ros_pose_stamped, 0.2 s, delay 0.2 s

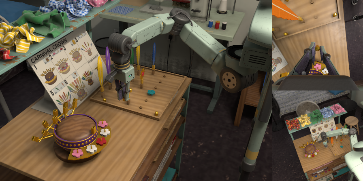R 639 191 141, -2 -8 -100, -96 29 -1, 14. Base. Camera 154 1132 874, 35 -76 -56, -91 -42 1
pose: {position: {x: 0.6393, y: 0.1908, z: 0.1409}, orientation: {x: 0.595, y: -0.803, z: 0.028, w: 0.031}}
gripper: {position: 0.0138}
base: {forward: 0.0000, left: 0.0000, turn_left: 0.000}

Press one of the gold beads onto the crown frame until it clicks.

pose: {position: {x: 0.6664, y: 0.2803, z: 0.1459}, orientation: {x: 0.478, y: -0.877, z: 0.021, w: 0.035}}
gripper: {position: 0.0000}
base: {forward: -0.0001, left: 0.0001, turn_left: 0.000}
